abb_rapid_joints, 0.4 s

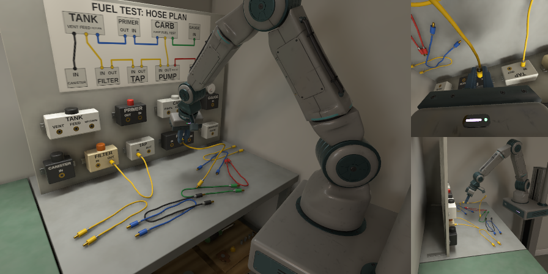R joints -25 29 -27 113 1 20 30, 600 -15 152, 36 -19 -91, 47 89 0, 12. Torso joints 599. Camera 2 610 509, 57 -73 -37, -78 -63 4
MoveAbsJ [-25.3,28.6,-27.2,112.6,0.8,20.5,30.4], vmax, fine, tool0;
g_MoveTo 12.5;
Set_torso [599.1];

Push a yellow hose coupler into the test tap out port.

MoveAbsJ [-15.2,37.6,-12.8,106.4,1.1,13.0,17.1], vmax, fine, tool0;
g_MoveTo 0.0;
